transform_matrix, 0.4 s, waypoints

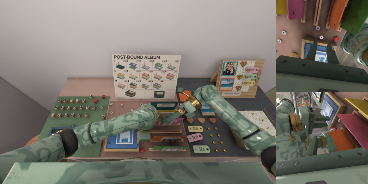R 312 -142 962, -40 81 -43, 45 -24 -86, 26. L 272 -25 881, -1 1 -100, -100 0 1, 28. Base. Head 0 54. Camera 107 0 1472, 58 0 -81, 0 -100 0
right matrix: 0.799 0.447 -0.402 0.312 0.540 -0.240 0.807 -0.142 0.265 -0.862 -0.433 0.962; gripper: 0.026
left matrix: 0.001 -1.000 -0.006 0.272 -1.000 -0.002 0.009 -0.025 -0.009 0.006 -1.000 0.881; gripper: 0.028
base: 0.000 0.000 0.000
head: 0.000 0.948

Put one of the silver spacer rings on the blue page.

right matrix: 0.610 0.740 -0.282 0.273 0.561 -0.153 0.813 -0.189 0.559 -0.654 -0.509 0.947
left matrix: 0.002 -1.000 -0.004 0.271 -1.000 -0.002 0.009 -0.025 -0.009 0.004 -1.000 0.807
head: 0.002 0.947
